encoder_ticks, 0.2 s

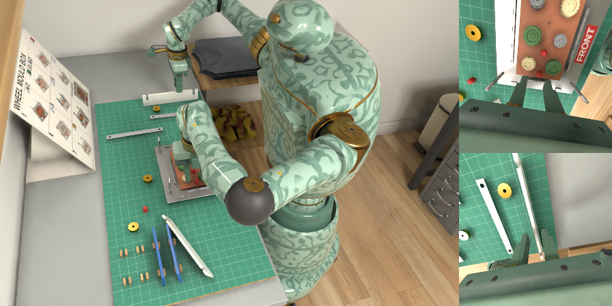R joints 137 80 -120 132 130 -107 85, 393 -339 74, 0 0 -100, 0 -100 0, 24. L joints 114 29 -96 118 128 -102 26, 433 83 68, 0 0 -100, -100 7 0, 31. Torso joints 200. Base. Camera 598 775 867, -25 -67 -70, -95 29 6
3612,2953,688,3551,3526,833,3013,24,3341,2383,957,3394,3503,884,2346,31,200,0,0,2048

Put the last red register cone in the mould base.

3612,2953,688,3551,3526,833,3013,24,3390,2388,964,3321,3574,853,2333,31,200,0,0,2048
